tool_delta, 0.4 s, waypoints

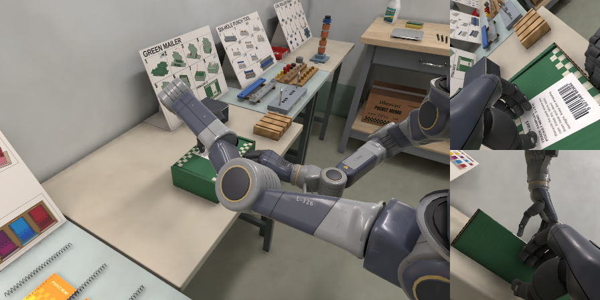R 62 564 658, -71 62 33, -56 -79 25, 28, tips 14 25 124, 21 68 125, 4 68 125, -12 69 121, -28 71 110. L -51 514 734, -4 100 2, -49 0 -87, 30, tips 11 -24 124, 21 -69 125, 4 -69 125, -13 -70 122, -27 -72 109. Base. Camera 1402, 0 59 81, 100 0 0

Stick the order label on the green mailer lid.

R500500501500500500499t500500501i500500500m501500500r500500500l500500500 L528501506500501499499t506499500m500500501l500499500 B500500500
